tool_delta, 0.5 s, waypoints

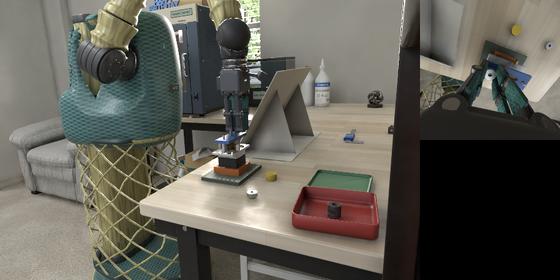R 65 161 851, 0 100 0, -46 0 -89, 20. Camera 1054, -1 23 97, 100 6 0

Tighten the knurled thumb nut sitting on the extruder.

R500500502500500500515
